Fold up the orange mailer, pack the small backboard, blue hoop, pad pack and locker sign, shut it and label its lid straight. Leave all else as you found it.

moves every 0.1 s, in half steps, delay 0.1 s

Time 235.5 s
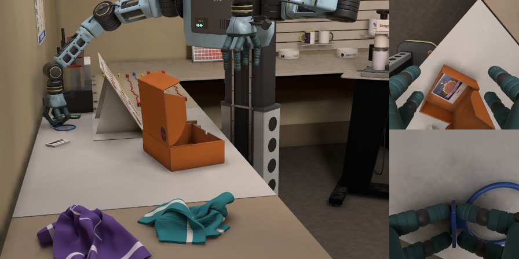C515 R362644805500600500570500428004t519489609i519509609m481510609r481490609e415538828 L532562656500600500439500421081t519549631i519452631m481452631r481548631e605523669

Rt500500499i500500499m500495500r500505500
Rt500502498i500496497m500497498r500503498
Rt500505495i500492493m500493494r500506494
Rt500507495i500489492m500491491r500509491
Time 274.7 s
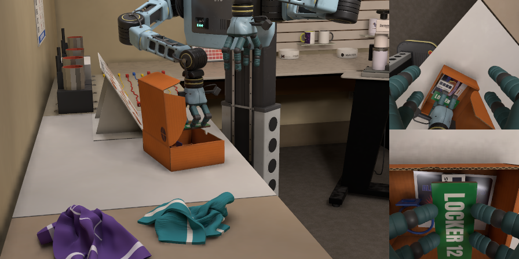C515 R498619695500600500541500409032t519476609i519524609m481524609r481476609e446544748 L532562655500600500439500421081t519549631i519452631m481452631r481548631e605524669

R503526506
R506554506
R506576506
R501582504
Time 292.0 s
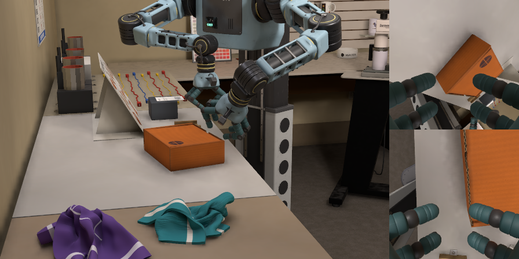C515 R509612725500600500404500474029t519477609i519522609m481523609r481478609e445546766 L514606641466577554420446526037t519526610i519474611m481474611r481526611e591541658

B474533436
B472536431
B470539427
B468541423
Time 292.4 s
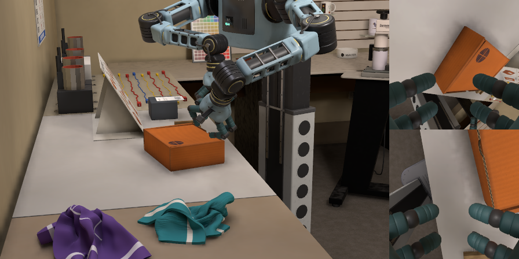C515 R516612728500600500400500490029t519477609i519522609m481523609r481478609e462546781 L506606645475577559425446539037t519526610i519474611m481474611r481526611e584541648

B468542421
B467542419
B467543419
B467543419
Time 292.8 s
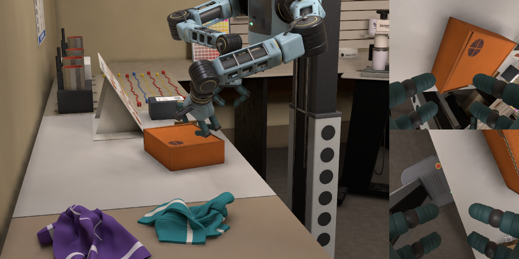C515 R529612731500600500402500517029t519477609i519522609m481523609r481478609e487546795 L497607653492577563439446558037t519526610i519474611m481474611r481526611e575541637

B468542420
B469541423
B470539427
B472536431
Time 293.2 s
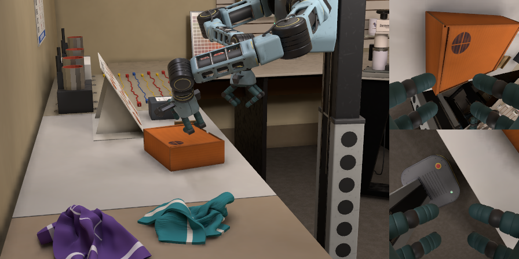C515 R541612731500600500408500540029t519477609i519522609m481523609r481478609e516546803 L491606663507577563454446571037t519526610i519474611m481474611r481526611e562541628

B474533436
B476530442
B478527449
B482523457
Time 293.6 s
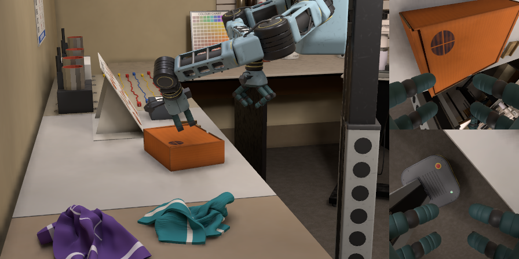C515 R548612729500600500417500555029t519477609i519522609m481523609r481478609e540546804 L488607670518577561467446578037t519526610i519474611m481474611r481526611e551541624

B485518465
B488513473
B492509481
B496505490
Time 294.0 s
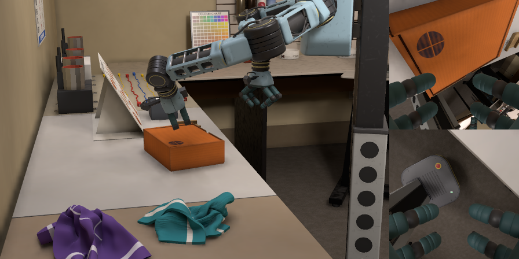C515 R554612726500600500424500565029t519477609i519522609m481523609r481478609e553546803 L487607675525577559476446581037t519526610i519474611m481474611r481526611e544541622

hold
hold
hold
hold
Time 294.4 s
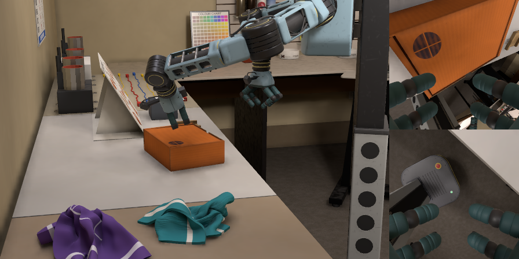C515 R554612727500600500424500565029t519477609i519522609m481523609r481478609e555546802 L487607676526577558477446581037t519526610i519474611m481474611r481526611e543541622

R501500504
R493500527499494507500
R480502557499488516500
R466504591497482523500
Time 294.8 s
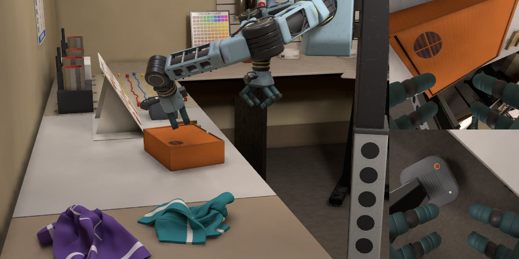C515 R553612729498600499423499564029t519477609i519522609m481523609r481478609e556546804 L487607676526577558477446581037t519526610i519474611m481474611r481526611e543541621

R456506615497476528500
R452506627499474533500e552462615
R451506632501474535500e564456615
R451506632503474534500
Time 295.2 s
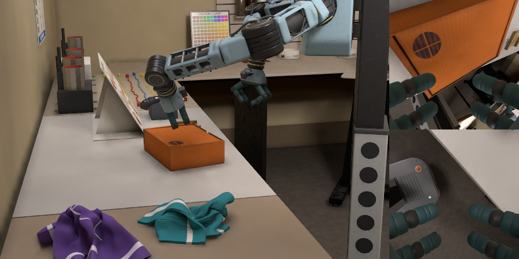C515 R545613748481598496416486553029t519477609i519522609m481523609r481478609e562541821 L487606676526577558477446581037t519526610i519474611m481474611r481526611e543541621

R451506632506474534500
R451506632506474534500
R449506633507474535500
R451506632507476535500e605480568
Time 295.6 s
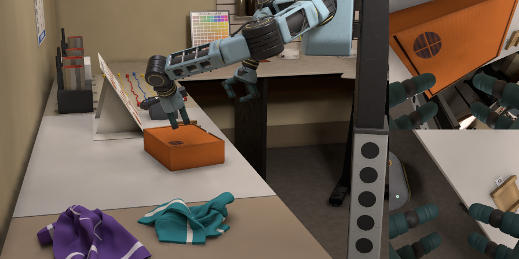C515 R535614771462592494414467539029t519477609i519522609m481523609r481478609e577535839 L487607676526577558477446581037t519526610i519474611m481474611r481526611e543541621

R449506633508476537500e603482555
R449506633510478535500e596488542
R451508632511478537500e592498532
R451508632511478537500e585510523
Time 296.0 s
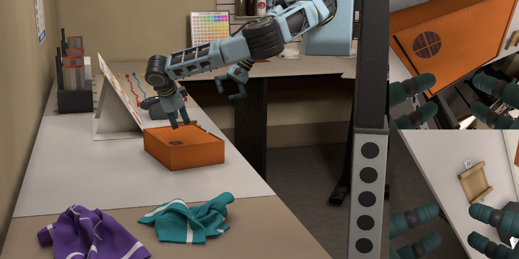C515 R525615794444583491418448524029t519477609i519522609m481523609r481478609e595532850 L487606676526577558477446581037t519526610i519474611m481474611r481526611e543541621

R451508632513478538500e572512516
R448508634514480537500
R448506634516482538500
R446508630516484538500
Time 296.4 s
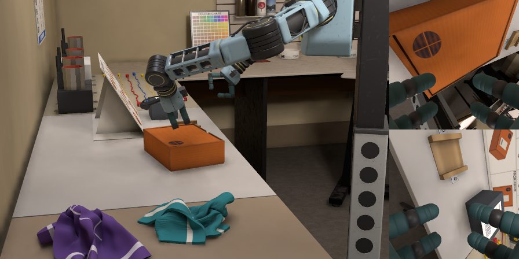C515 R515616817429569489430429509029t519478609i519522609m481523609r481478609e608533853 L487606676526577558477446581037t519526610i519474611m481474611r481526611e543541621

R445510623517484537500
R442516609514486531500
R441522591513490524500
R448528561508496517500
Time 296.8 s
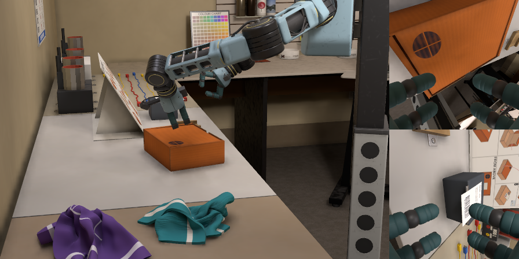C515 R504618837417555486446416495029t519478609i519522609m481523609r481478609e612542852 L487606676526577558477446581037t519526610i519474611m481474611r481526611e543541621

R455528531
R470520510
hold
hold
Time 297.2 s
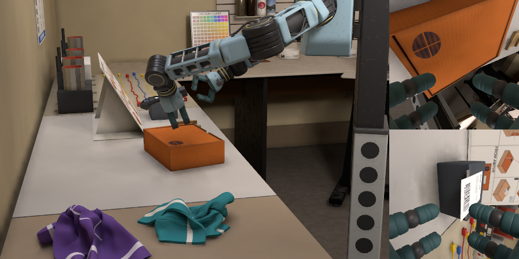C515 R497622843415551486450414492029t519478609i519522609m481523609r481478609e610554848 L487606676526577558477446581037t519526610i519474611m481474611r481526611e543541621

hold
hold
hold
hold
R499498499
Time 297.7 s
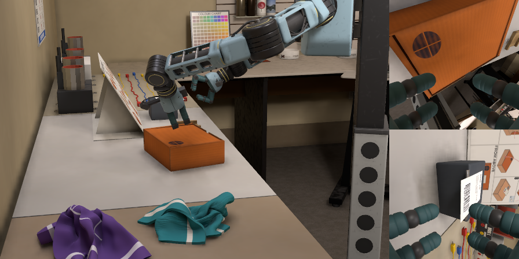C515 R497622843414550487450414492029t519478609i519522609m481523609r481478609e610555847 L487606676526577558477446581037t519526610i519474611m481474611r481526611e543541621

hold
hold
R501498499
hold
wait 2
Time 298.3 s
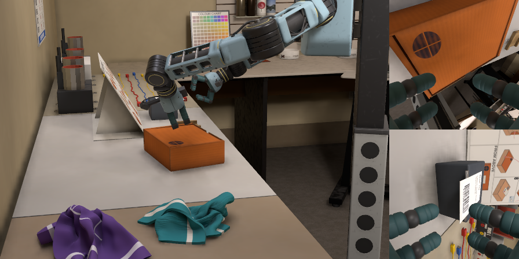C515 R496622843414550487450413493029t519478609i519522609m481523609r481478609e609555847 L487606676526577558477446581037t519526610i519474611m481474611r481526611e543541621

R475514497
R448528496
R434528493
R438518492500500500500
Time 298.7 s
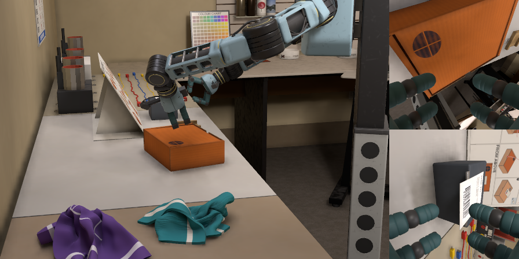C515 R491625842414550487451413493029t519478609i519522609m481523609r481478609e606557845 L487606676525577558477446581037t519526610i519474611m481474611r481526611e543541621

R448506490
R459500493
R475498494
hold
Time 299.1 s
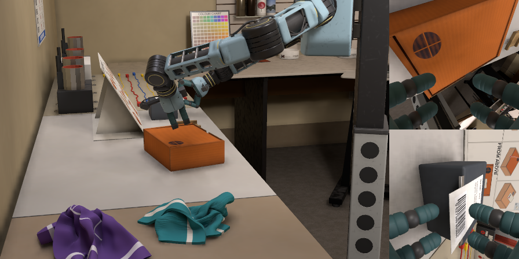C515 R481626841414550486451413493029t519478609i519522609m481523609r481478609e596561840 L487606676526577558477446581037t519526610i519474611m481474611r481526611e543541621

hold
R501498501t500505500i500495500m500495500r500505500
hold
Rt500505500i500495500m500495500
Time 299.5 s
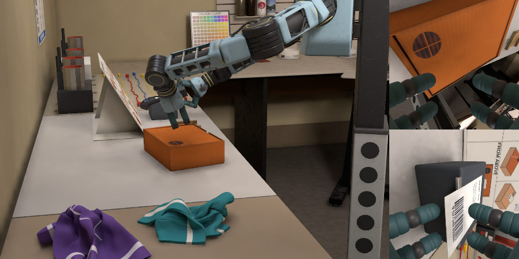C515 R480626841414550487451413493025t519480609i519521609m481521609r481479609e594561839 L487606676526577558477446581037t519526610i519474611m481474611r481526611e543541621

Rt500505500i500495500m500495500r500505500
Rt500505500i500495500m500495500r500505500
Rt500505500i500495500m500495500r500505500
Rt500505500i500495500m500495500r500505500
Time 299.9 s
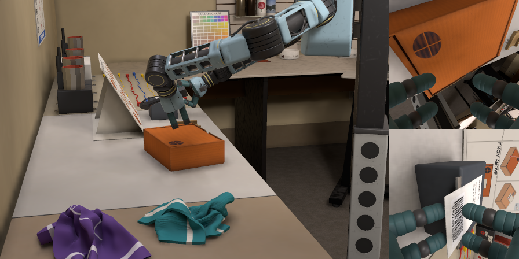C515 R480626841414550487451413493014t519485609i519516609m481516609r481484609e594561839 L487606676526577558477446581037t519526610i519474611m481474611r481526611e543541621

Rt500505500i500495500m500495500r500505500
Rt500505500i500495500m500495500r500505500
Rt500505500i500495500m500495500r500505500
Rt500505500i500495500m500495500r500505500
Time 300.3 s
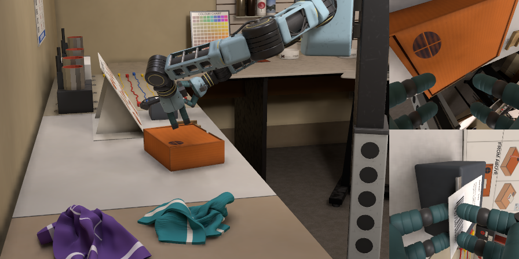C515 R480626841414550487451413493002t519492609i519509609m481510609r481490609e594561839 L487606676526577558477446581037t519526610i519474611m481474611r481526611e543541621

Rt500502500i500499500m500495500r500505500
Rt500505495i500492493m500492494r500507494
Rt500510490i500484485m500485485r500514486
Rt500514485i500479477m500480476r500519478
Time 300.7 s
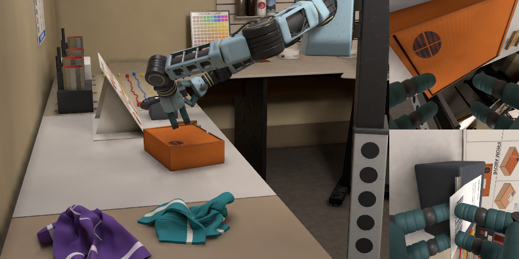C515 R480626841414550487451413492000t519494609i519508609m481508610r481494609e594561839 L487606676526577558477446581037t519526610i519474611m481474611r481526611e543541621

Rt500513487i500480479m500480478r500518481
Rt500511489i500481481m500481480r500516483
Rt500511490r500516484
hold
hold
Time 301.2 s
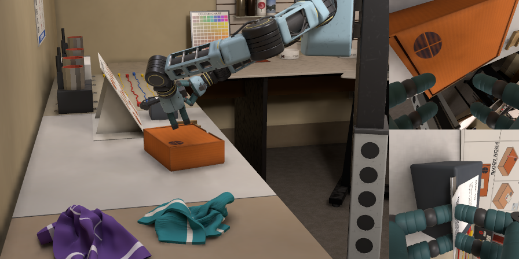C515 R480625841414549487451413493000t519496607i519507607m481507608r481496607e594561839 L487607676526577558477446581037t519526610i519474611m481474611r481526611e543541621

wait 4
R507506501
R508498500
R510488501
R507472501
R503454500
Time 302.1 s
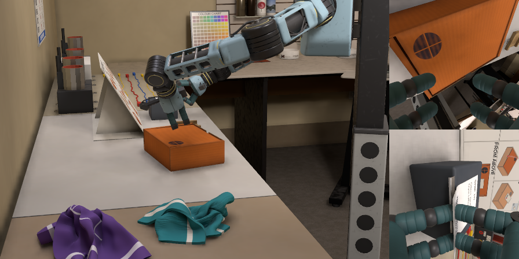C515 R480624841414550487451413492000t519496607i519506607m481506608r481496607e594560840 L487607676526577558477446581037t519526610i519474611m481474611r481526611e543541621

R499442499
R490440496
R482436496
R480438497
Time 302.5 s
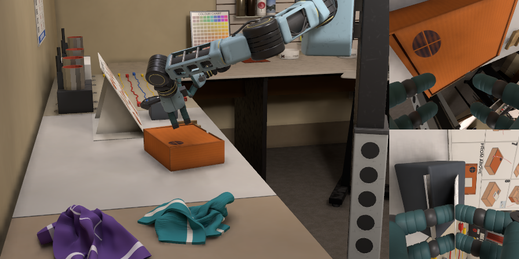C515 R479615840414550487451413493000t519496607i519506607m481506608r481496606e594551844 L487606676526577558477446581037t519526610i519474611m481474611r481526611e543541621

R486454500t500510491i500482482m500482479r500515485
R494474500
hold
R503496500
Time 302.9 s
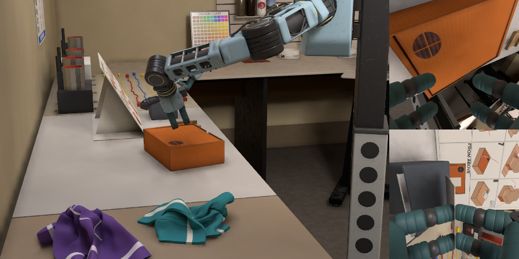C515 R476608840414550487451413493000t519496607i519506607m481506607r481496606e591544846 L487606676526577558477446581037t519526610i519474611m481474611r481526611e543541621

hold
hold
hold
hold
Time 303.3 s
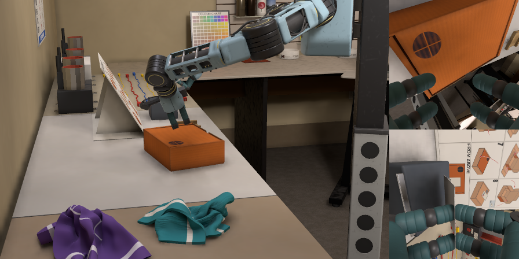C515 R476608840414550487451413493000t519496607i519506607m481506607r481496606e591543846 L487606676526577558477446581037t519526610i519474611m481474611r481526611e543541621

R504498499
hold
hold
R503498500
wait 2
R503476489500498500500
R503456472
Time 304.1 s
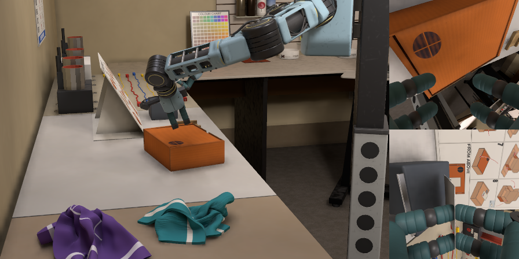C515 R477608840414550487451413493000t519496607i519506607m481506607r481496606e591543846 L487606676526577558477446581037t519526610i519474611m481474611r481526611e543541621

R504452436500496500500
R507466402500496500500
R510482380500494500500e456434484
R511492373501494499500e448444476
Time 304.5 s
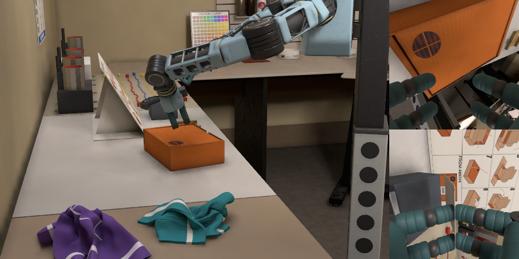C515 R477601831414550485451413492000t519496607i519506607m481506607r481496606e589534847 L487606676526577558477446581037t519526610i519474611m481474611r481526611e543541621

R511496370501492499500
R511498370t500510492m500482478r500515486e455484472
R511498370499494499500
R513498368499492499500e456508467
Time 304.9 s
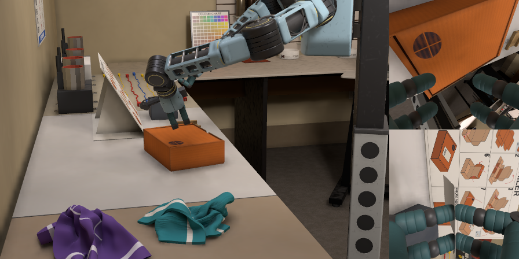C515 R478600811415550483451413490000t519496607i519506607m481506607r481496606e581526843 L487607676526577558477446581037t519526610i519474611m481474611r481526611e543541621

R511500367499492499500e455512463
R511498367500492500500e450512456
R511498367500492500500e445506448
R511498367500492500500e443504441
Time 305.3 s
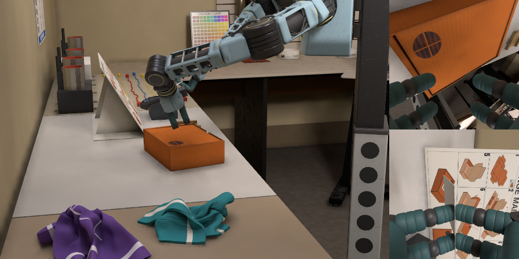C515 R479600785416551479451414488000t519496607i519506607m481506607r481496606e573527837 L487606676526577558477446581037t519526610i519474611m481474611r481526611e543541621

R510498368500492500500e442506431
R510496368e445506428 Le497500503
R511496370499494501500e449510424
R513498368499492501500e452514418
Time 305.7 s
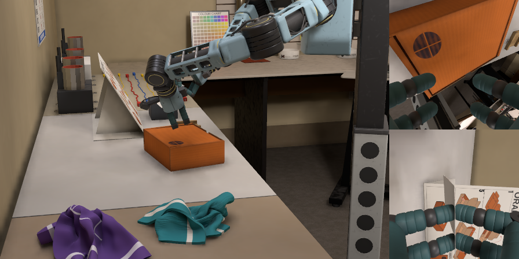C515 R481600762417551476451414485000t519496607i519506607m481506607r481496606e563528826 L487606676526577558477446581037t519526610i519474611m481474611r481526611e543540622

R513496368499492501500e456510414
R513498368500492500500
R511496370500494500500
R511496370500494500500e473518402
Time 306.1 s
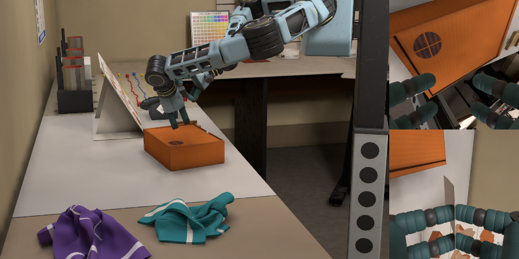C515 R482600741418550473452414484000t519496607i519506607m481506607r481496606e555530811 L487607676526577558477446581037t519526610i519474611m481474611r481526611e543541621

R511498370500494500500e480518401
R511498373499494501500e486520395
R511510384499494501500e496534405
R510522402499494501500e506554424
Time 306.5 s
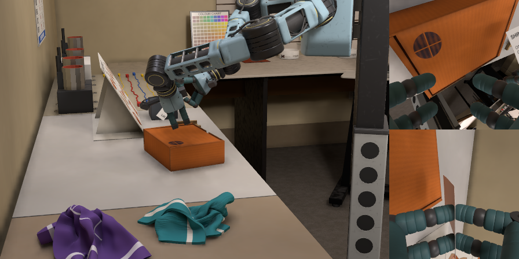C515 R483600715419550469453414482000t519496607i519506607m481506607r481496606e551533794 L487607676526577558477446581037t519526610i519474611m481474611r481526611e543541621

R507536436t500510493m500482477r500515487e513560450
R506544469e516560470
R506542492e516552487
R506538503e513544493
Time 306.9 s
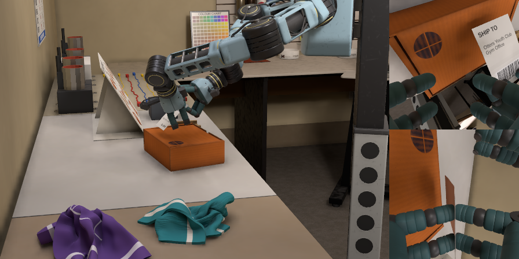C515 R484605701420550467454413481000t519496607i519506607m481506607r481496606e552542783 L487607676526577558477446581037t519526610i519474611m481474611r481526611e543541621

R507530504e510532496
R507524504
R511520506
R517520508
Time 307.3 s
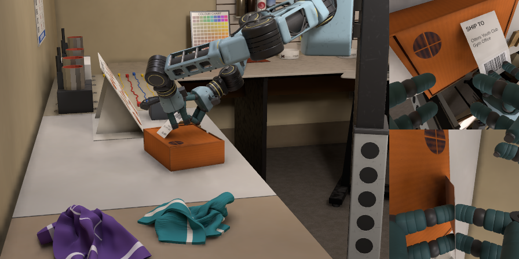C515 R485611701420550467454413481000t519496607i519506607m481506607r481496606e554548783 L487607676526577558477446581037t519526610i519474611m481474611r481526611e543541621

R518518510
R517516508
R511512506
hold
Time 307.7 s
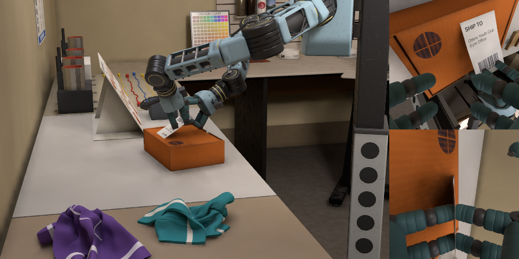C515 R487615703420550467454413481000t519496607i519506607m481506607r481496606e555551784 L487607676526577558477446581037t519526610i519474611m481474611r481526611e543541621

hold
hold
hold
hold
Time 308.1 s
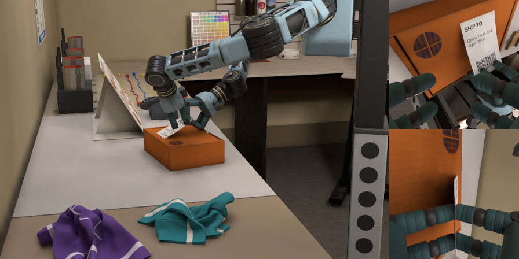C515 R488616703420550467454413481000t519496607i519506607m481506607r481496606e555551784 L487607676526577558477446581037t519526610i519474611m481474611r481526611e543541621

hold
R503496503i500482480m500482476r500514488
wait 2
R503498503
hold
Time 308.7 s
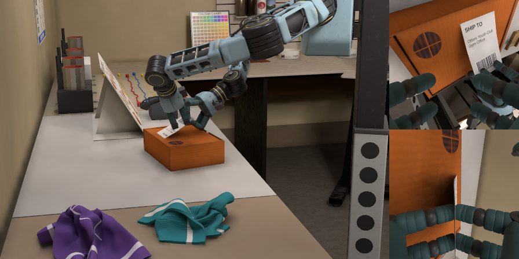C515 R488615703420550467454413481000t519496607i519506607m481506607r481496606e555551784 L487607676526577558477446581037t519526610i519474611m481474611r481526611e543541621

hold
R507498504 L493504530
R511498506 L482508561
R514498508 L468516598
R514498508 L460520619
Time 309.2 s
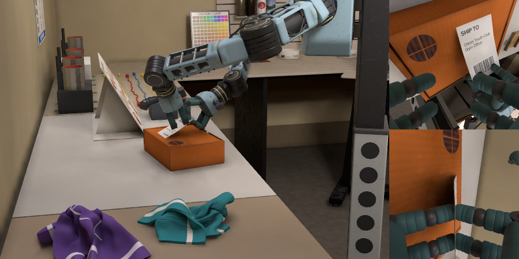C515 R488615703420550467454413481000t519496607i519506607m481506607r481496606e555551785 L486607678526577558477446581037t519526610i519474611m481474611r481526611e541542624

L463528622
L472532607
L490540578
L503542548
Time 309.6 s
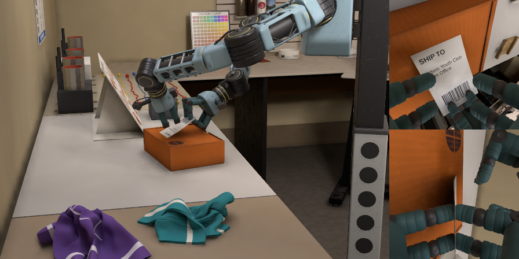C515 R490615704420550467454413481000t519496607i519506607m481506607r481496606e555551786 L479612700527577558477447581037t519526610i519474611m481474611r481526611e532548637

L507532524
hold
L504504504
hold
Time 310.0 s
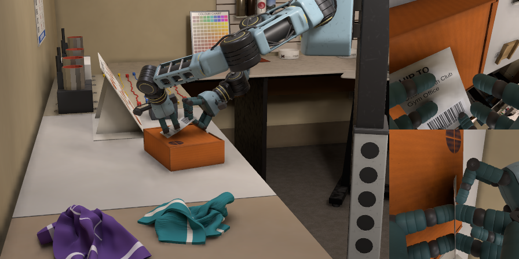C515 R490615704420550467454413481000t519496607i519506607m481506607r481496606e555551786 L479618706526577558477446581037t519526610i519474611m481474611r481526611e531551642

hold
hold
R501498501 L504504501
R500500500 L504510501
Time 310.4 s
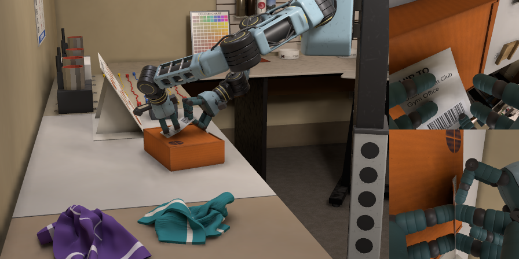C515 R490615704420550467454413481000t519496607i519506607m481506607r481496606e555551786 L479618706526577558477446581037t519526610i519474611m481474611r481526611e531551642

R499500499 L506514503
R499500499 L506516503
L506516503
Rt500508495i500485486m500485483r500511493 L506514503
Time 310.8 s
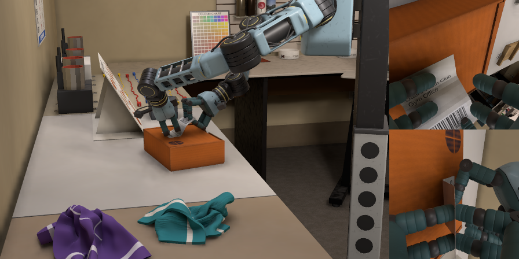C515 R489615704420550467454413481000t519496607i519506607m481506607r481496606e555551786 L479620706526577558477446581037t519526610i519474611m481474611r481526611e531552642

Rt500503498i500494496m500494495r500504498 L506512503
Rt500499500i500501500m500501500r500499500 Li500497502m500498501
Rt500497500i500503500m500503500r500497500 Li500495503
Rt500495500i500505499m500505500r500495500 Li500494504m500497502
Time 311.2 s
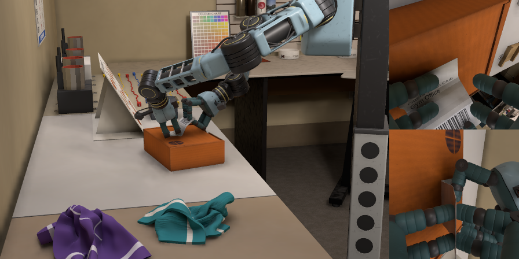C515 R489616704420550467454413481000t519495608i519506608m481506607r481495607e555551785 L480622706525577558477447581033t519526610i519477608m481475610r481526611e531553643

R499500501t500485500i500515499m500515500r500484501 Li500493505
Rt500482501i500513500m500513501r500482502 Li500492505
Rt500482501i500510501r500481502 Li500491505m500497502
Rt500487501i500504501m500504501r500485503
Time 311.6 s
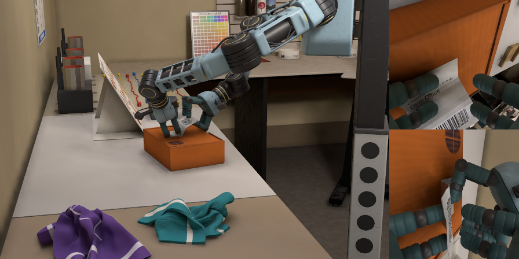C515 R489615704420550467454413481018t519483607i519517608m481517608r481485606e555551786 L480622706525578558477447581033t519526610i519477608m481474610r481526611e531553643

Ri500501501 Li500490506
Rt500501499i500495498m500495498r500502500 Li500489506
Rt500507497i500489494m500488494r500511495 Lm500497502
Rt500512494i500484489m500483489r500518490 Li500488506
